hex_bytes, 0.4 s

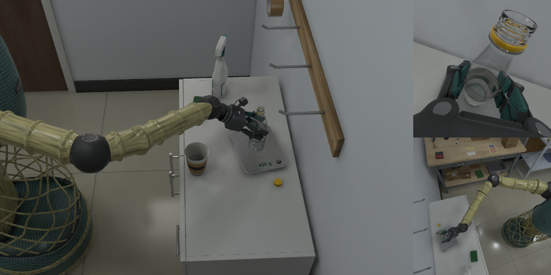R 198 1312 1190, 82 56 9, 11 -1 -99, 59. Camera 2291, 0 75 66, 100 0 0

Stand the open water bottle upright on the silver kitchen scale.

7FE7F88037FF808802217
